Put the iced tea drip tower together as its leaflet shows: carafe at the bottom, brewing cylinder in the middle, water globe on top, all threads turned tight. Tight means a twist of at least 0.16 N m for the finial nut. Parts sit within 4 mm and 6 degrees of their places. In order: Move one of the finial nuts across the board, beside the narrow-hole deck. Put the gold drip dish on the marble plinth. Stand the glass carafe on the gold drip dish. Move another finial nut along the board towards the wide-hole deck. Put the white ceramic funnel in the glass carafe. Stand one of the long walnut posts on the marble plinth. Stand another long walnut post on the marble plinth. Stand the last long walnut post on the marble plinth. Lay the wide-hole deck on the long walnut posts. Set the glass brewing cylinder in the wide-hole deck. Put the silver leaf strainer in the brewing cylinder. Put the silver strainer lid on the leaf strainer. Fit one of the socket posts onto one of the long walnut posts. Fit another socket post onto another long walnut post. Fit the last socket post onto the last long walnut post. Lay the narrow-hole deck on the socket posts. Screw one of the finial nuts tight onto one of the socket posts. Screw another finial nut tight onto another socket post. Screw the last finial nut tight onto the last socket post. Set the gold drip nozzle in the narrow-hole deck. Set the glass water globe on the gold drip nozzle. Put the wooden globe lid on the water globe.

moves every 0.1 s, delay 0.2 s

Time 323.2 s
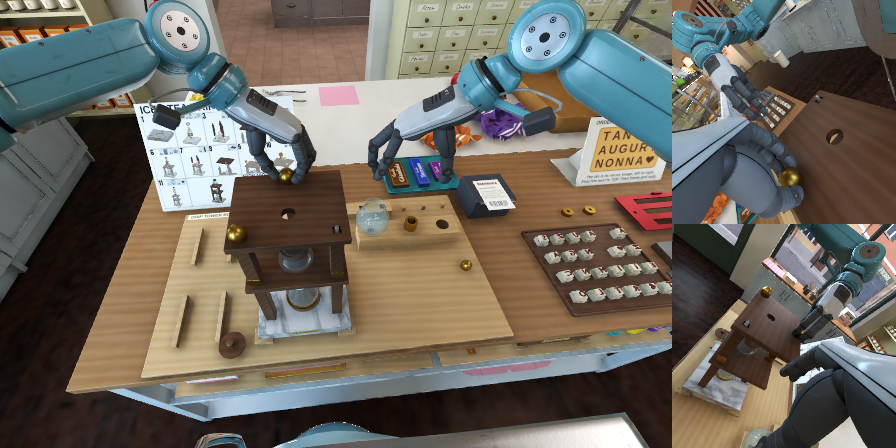C551 R530579339500600500401500517090t515493624i523596627m507600625e607550294 L480583344503600500401503514020t515470623i524435625m506435625e411537295

L500499500500524500500t499486496i498507498m500507497
L500499500500524500500t499483495i498508498m500508497
L501499500500524501500t500481494i498509497m500509497
L501499500500524501500i499510497
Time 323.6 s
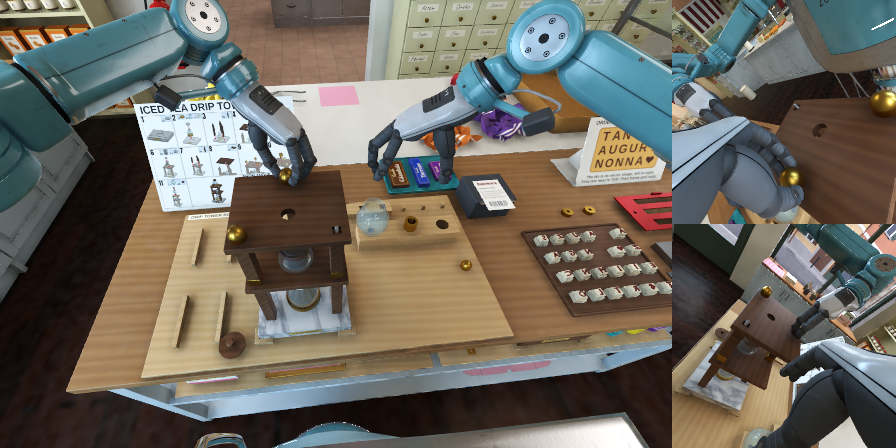C551 R530580339500600500401500517090t515493624i523596627m507600625e607550294 L480583344503600498414503552019t514469623i523435625m506435625e424539299

L500499500500525501500
L500499500500523501500
L501499499500514501500
hold
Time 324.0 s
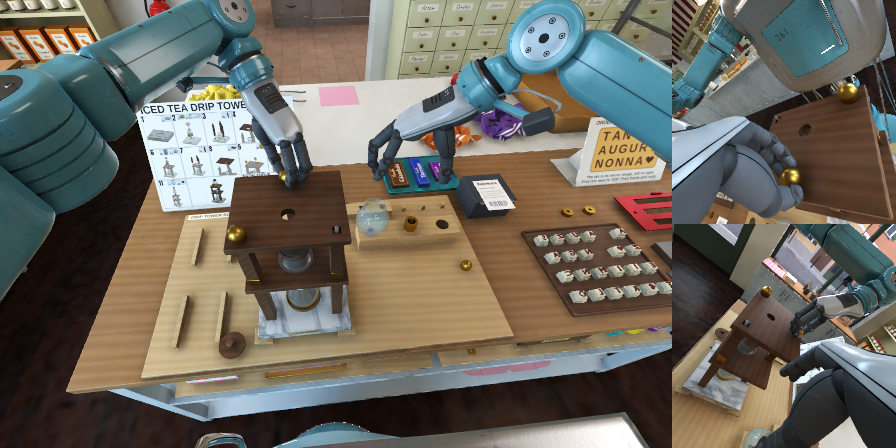C551 R530580339500600500401500517090t515493624i523596627m507600625e607550294 L480583344502600497436504577019t515469624i524435625m506436625e443538301

hold
L499500500500500500500
L500500500
hold
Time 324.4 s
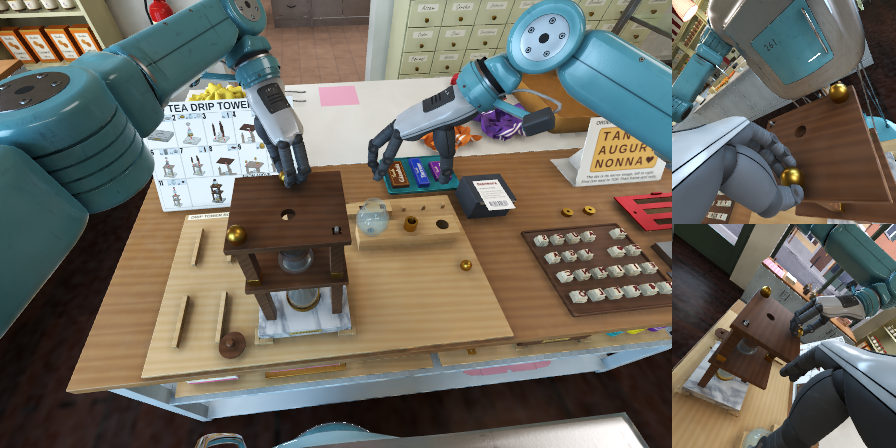C551 R530579339500600500401500517090t515493624i523596627m507600625e607550294 L480583344502600497437503578019t515469624i524435625m506436625e447537301

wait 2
Lt499487496i499507498m500505498
Lt500496499i500502499m500502499
Lt500501500i500499500m500499500
Lt500501500i500499500m500499500
Lt500501500i500498500m500498500
Lt500502500i500497500m500498500
Lt500505500i500495500m500494500
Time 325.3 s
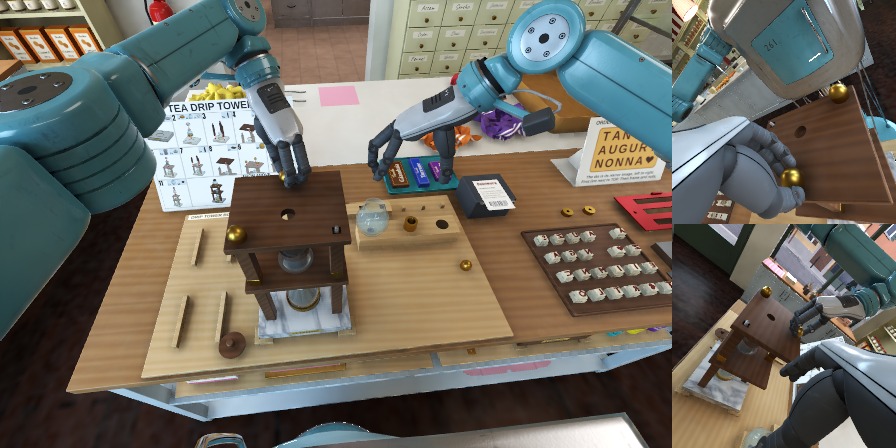C551 R530580339499600500401500517090t515493624i523596627m507600625e607551294 L480583344502600497437503578023t515472624i524433625m506434625e447537301

Lt500506500i500497500
Li500498500
hold
hold
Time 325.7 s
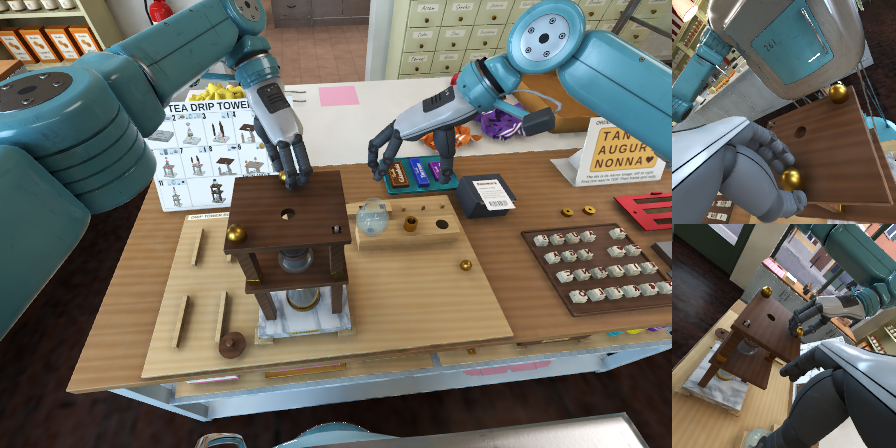C551 R530579339499600500401500517090t515493624i523596627m507600625e607551294 L480583344502600497437503578034t515478624i524429625m506428625e447537301

hold
L500500500500498500500
L500500500500490500500t500498500m500501500
L499500500500480500500t501493499i499503500m500504499
L499500499501475500500t500498500i499500500m500501500
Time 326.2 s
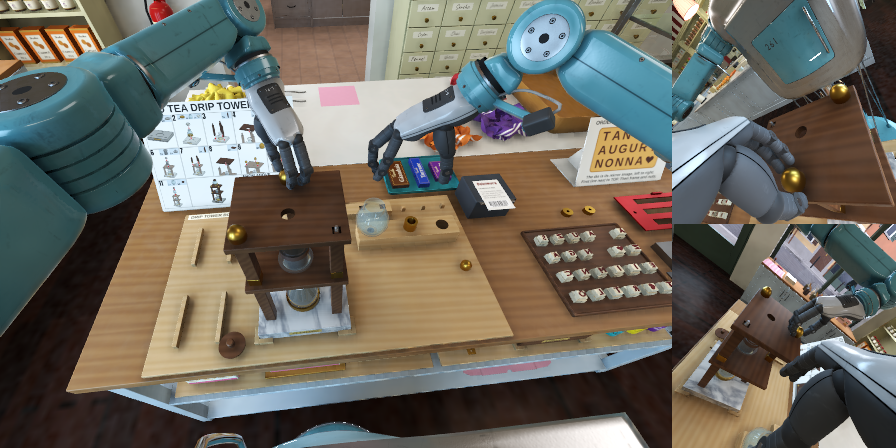C551 R530580339499600500401499517090t515493624i523596627m507600625e607551294 L480583344502600498433503574035t515478624i524429625m506428625e442538301

L499499499500474500500t500501500i500499500
L500499499500466499500i501499501e449501489
L500500499500455499500
L499500499500449499500i500501500
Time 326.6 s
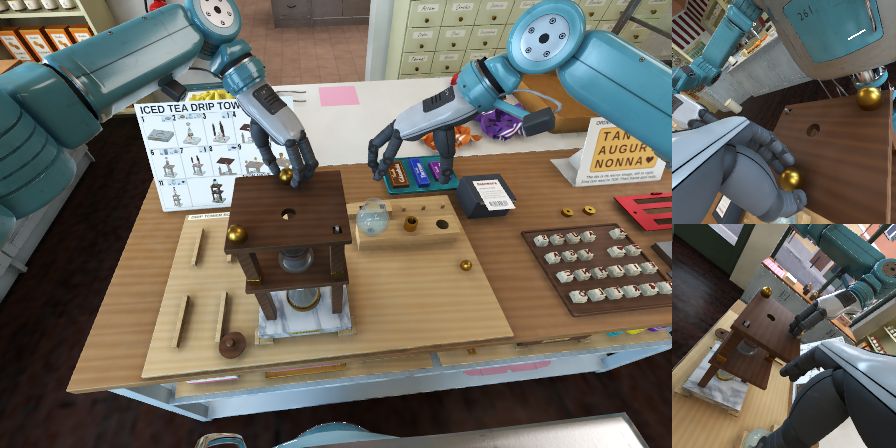C551 R530579339499600500401499517090t515493624i523596627m507600625e607550294 L480583344501600499405502532032t515476624i524429626m506429625e421539298

L499499499500449499500e456485479
L501499499501453499500
L501499499501458499500e480471486
L500500499500461499500
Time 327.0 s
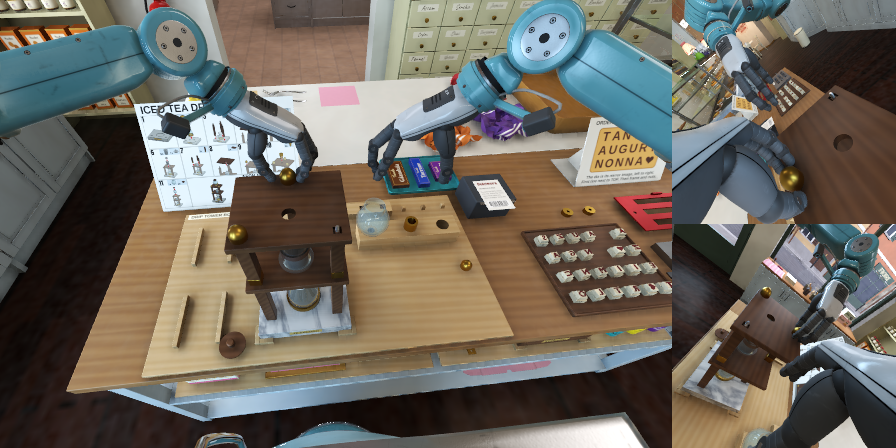C551 R530580339499600500401499517090t515493624i523596627m507600625e607551294 L480584344501600501407502462032t515477624i524430625m506429625e403534291

L500500499500462499500
L501499499500463499500e502491500
Re499500500 L502500499500461499500e505510505
L501500501500455500500e515512511
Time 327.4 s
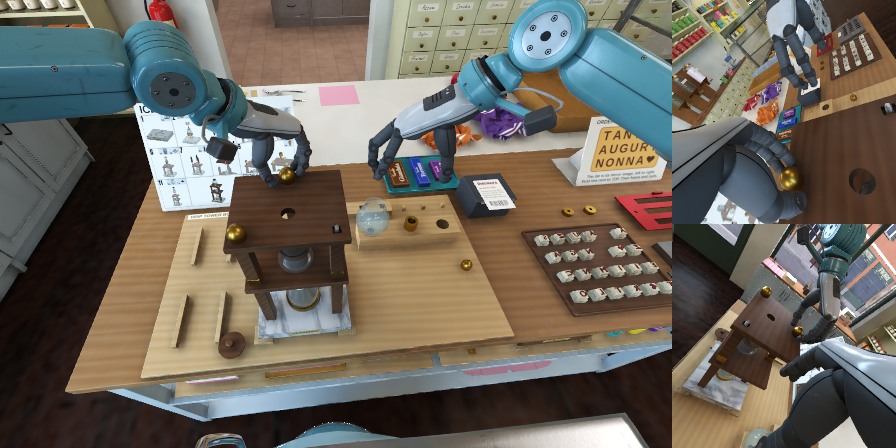C551 R530579339499600500401500517090t515493624i523596627m507600625e607550295 L480583343501600502441502419032t515477624i524430625m506429625e401524288

L500499501500454500500
L501499500501471500500
L501500500501489500500t500498501i500503500m500503500
L499500501t500493501i500509500m500509500
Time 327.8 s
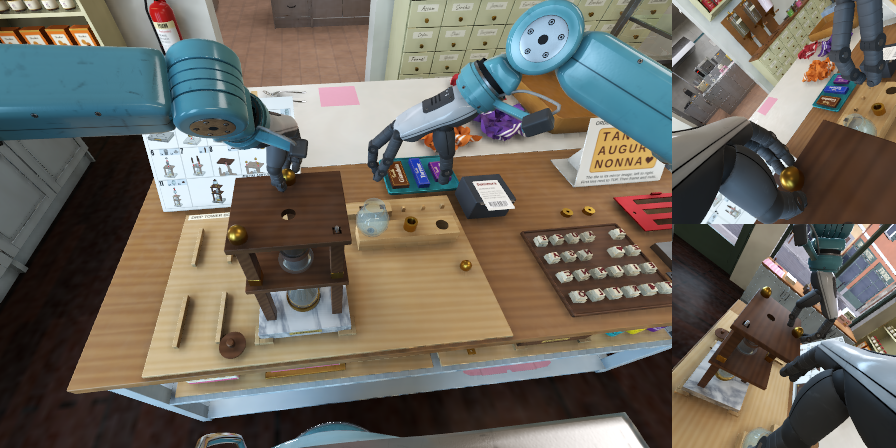C551 R530580339499600500401499517090t515493624i523596627m507600625e607551294 L480583343501600503486503401032t515477624i524430625m506429625e407527292

Lt500489500i500511500m501511500
L500500500t500496499i500501499m500502499
Lt501487496i499504498m500504497
Lt503476491i498510496m499509495
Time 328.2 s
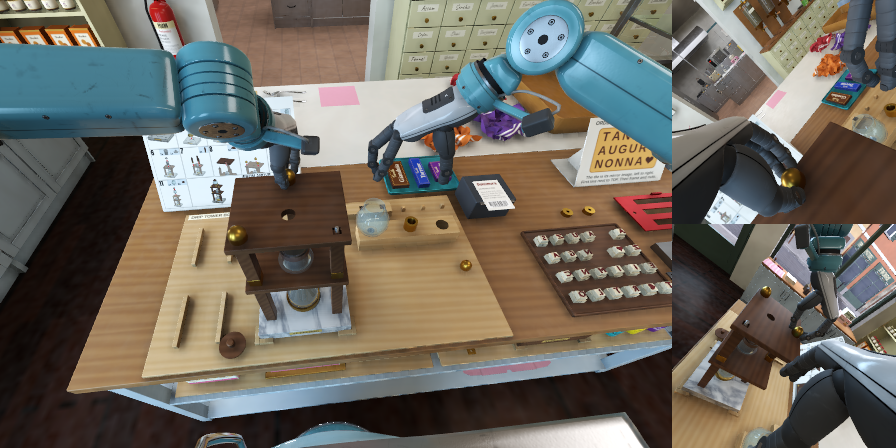C551 R530580339499600500401500517090t515493624i523596627m507600625e607551294 L480583343500600503488503401022t515472625i524435625m506435625e408527293

Lt503472488i498514495m499513494
Lt503474489
Lt503473489i497517495m500516494
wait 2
L500500500500508500500
L500500500500515500500
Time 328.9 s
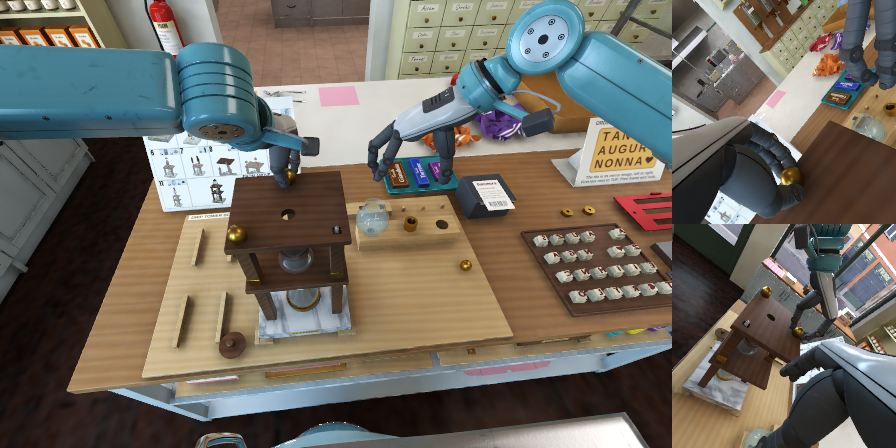C551 R530580339500600500401500517090t515493624i523596627m507600625e607551294 L480584343500600503488503401018t515469624i524436625m506436625e408527293

L500500500500518500500
L500500500500518500500
L500500500500519500500
L500500499499519500500t498471488i498516494m500512494e492498495
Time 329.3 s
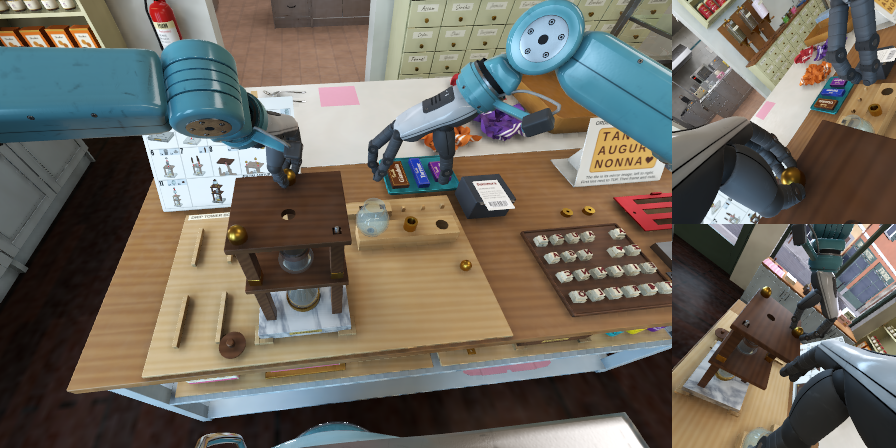C551 R530580339499600500401500517090t515493624i523596627m507600625e607551294 L480584344501600503468503405018t518469624i524436626m506437625e403529290

L500500499499518500500
L500500499500518500500
L500500500500519500500
L500500500500518500500
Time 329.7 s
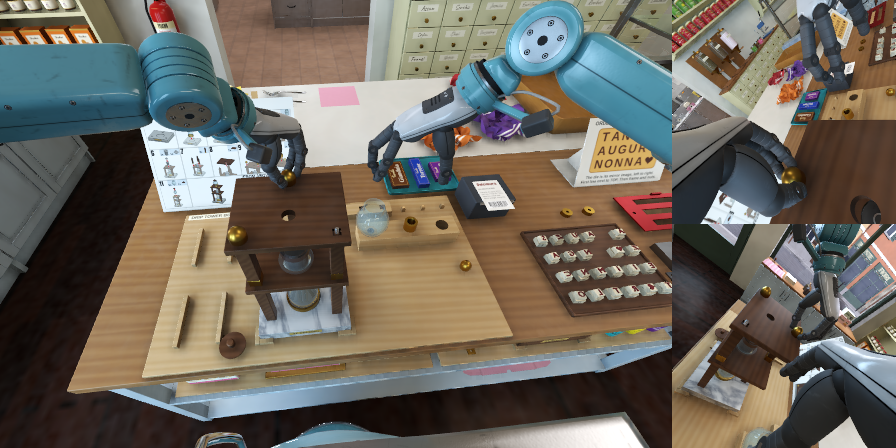C551 R530580339499600500401500517090t515493624i523596627m507600625e607551294 L480584344501600502444502417017t520469624i525436625m506438624e400529289

L500500500500511500500t495472488
hold
hold
L500500499500501500500
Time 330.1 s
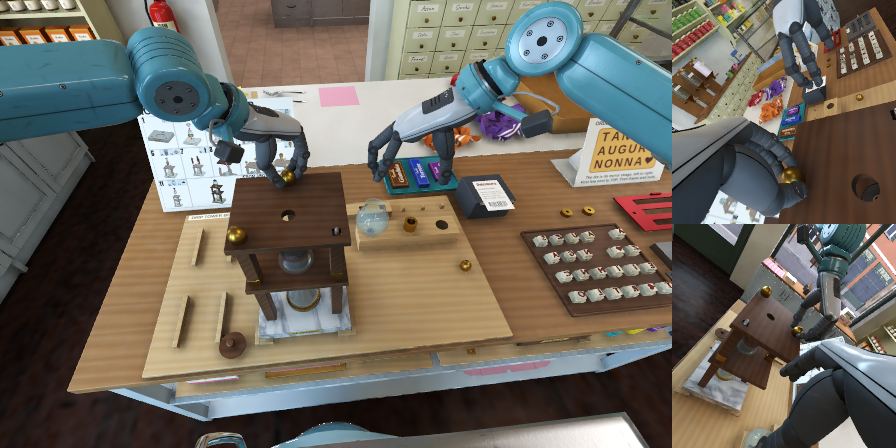C551 R530580339499600500401500517090t515493624i523596627m507600625e607551294 L480584344502600502429502430017t520469624i525436625m506438624e400531288

hold
Lt496485496i498508498m500506498
Lt500501500i500501500m500501500
Li500499500m500499500
Lt500501500i500499500m500499500
Lt499501500i500498500m500498500
Lt499502500i500498500m500498500
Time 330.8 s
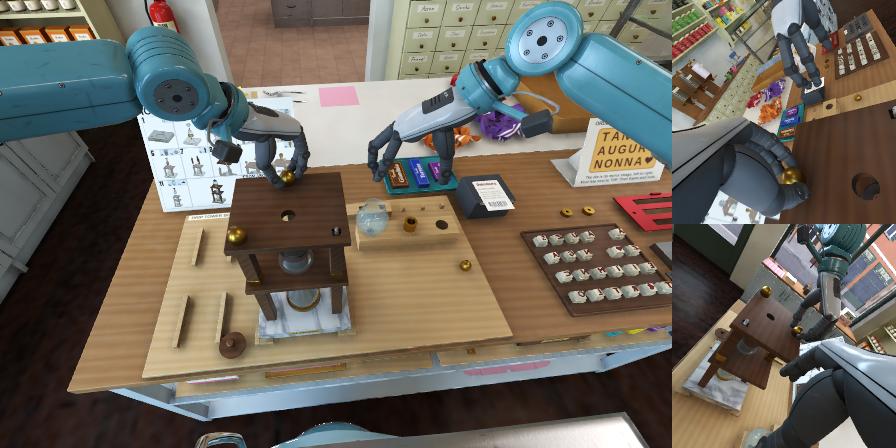C551 R530580339499600500401500517090t515493624i523596627m507600625e607551294 L480584344502600502429503430022t521471624i525434626m506435625e400531288

Lt497507500i500494500m500493500
Lt496506500i499495500m501492500
hold
Lt497502500m500499500
hold
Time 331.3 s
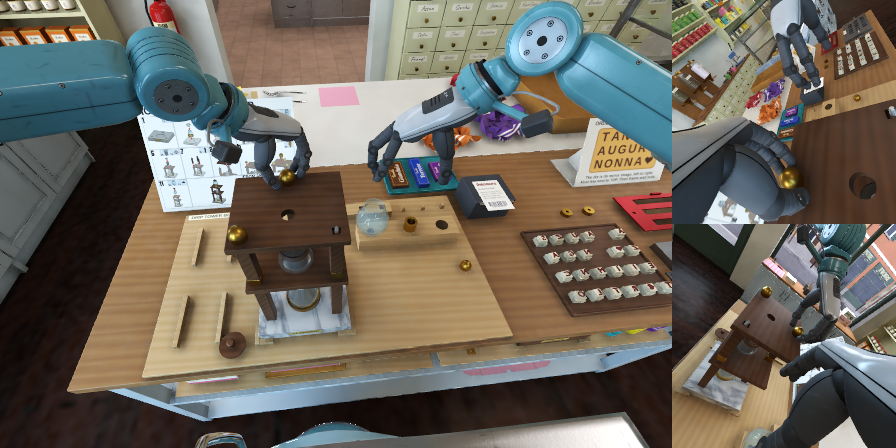C551 R530580339499600500401500517090t515493624i523596627m507600625e607551294 L480584343502600502428502430034t518477624i524428626m506428625e400531289

hold
L500500500500482500500t499499500i500502499m500502500e502504502
L501500499500464500500t500496500i500503500m500501500
L502500500500455500500t500499500i500501500
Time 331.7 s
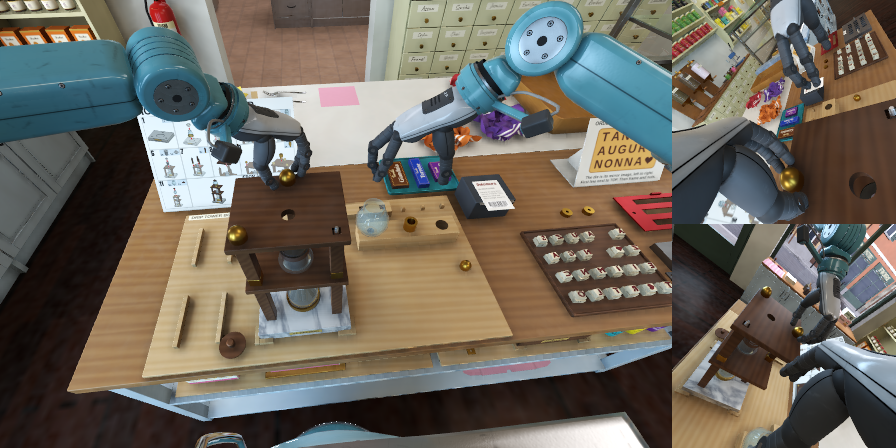C551 R530580339499600500401500517090t515493624i523596627m507600625e607551294 L480584343501600502435502424035t515478624i524429625m506428625e400531289

L501498501501456500500t500494499i500503499m500502499
L501499500501471500500t500501500i500499500m500501500
Lt500500501i500502500
Lt500495501i500507501m500506501
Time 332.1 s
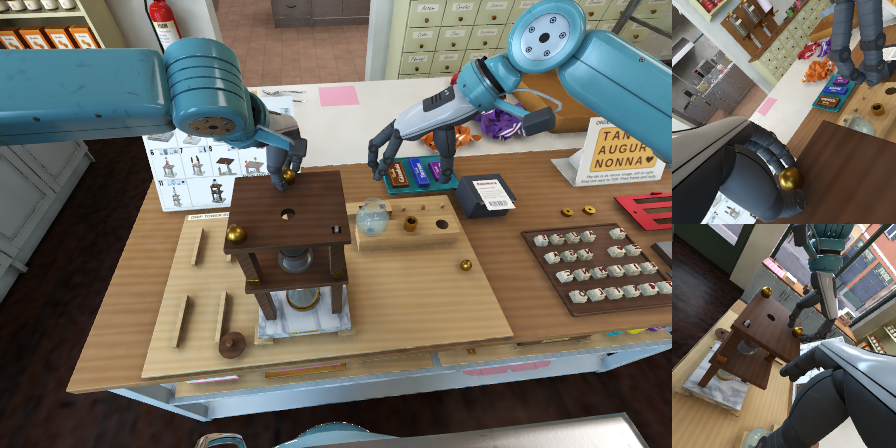C551 R530579339499600500401500517090t515493624i523596627m507600625e607551294 L480583343501600503488503401030t515475624i524431625m506430625e407529293

L499500500t500490500i500511500m500511500
Lt500492498i499503499m500504499
Lt501484495i498506497m500505497
Lt503473489i498511495m499510494
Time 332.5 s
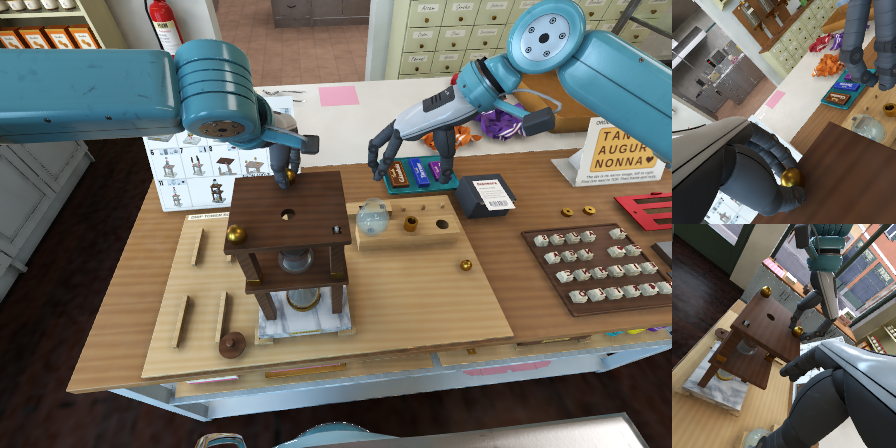C551 R530579339499600500401500517090t515493624i523596627m507600625e607551294 L480583343501600503488503401021t515471625i524436626m506435626e407529293

Lt503472488i498514495m499513494
Lt503471488i498517495m499515494
Li497516495m500515494
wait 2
Lt503477491i498512496m500512495
